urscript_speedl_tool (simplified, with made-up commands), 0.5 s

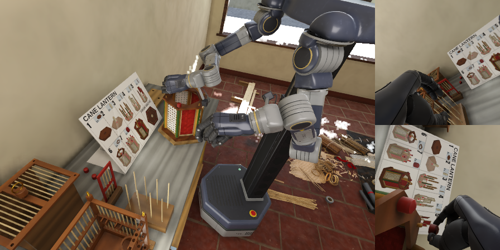R -55 477 796, -42 58 70, -87 -3 -50, 6, tips 16 31 125, 15 60 126, 6 44 68, -10 41 60, -21 41 54. L 97 399 404, -37 93 6, 92 37 -14, 30, tips 15 -24 125, 24 -69 125, 7 -69 125, -10 -40 66, -21 -39 60. Base. Camera 735, 6 65 76, 100 -9 0

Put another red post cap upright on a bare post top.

right: speedl(in_tool([0.006, -0.001, 0.002, 0.00, 0.01, -0.02]), a=5)
right: rq_move(255)
right: set_thumb([0.000, 0.000, 0.000])
right: set_index([0.000, 0.000, 0.000])
right: set_middle([0.000, 0.000, 0.000])
right: set_ring([0.000, 0.000, 0.000])
right: set_little([0.000, 0.000, 0.000])
left: speedl(in_tool([-0.001, 0.000, 0.000, 0.00, 0.00, 0.00]), a=5)
left: rq_move(175)
left: set_thumb([0.000, 0.000, 0.000])
left: set_index([0.000, 0.000, 0.000])
left: set_middle([0.000, 0.000, 0.000])
left: set_ring([0.000, 0.000, 0.000])
left: set_little([0.000, 0.000, 0.000])
set_base([0.000, 0.000, 0.000])
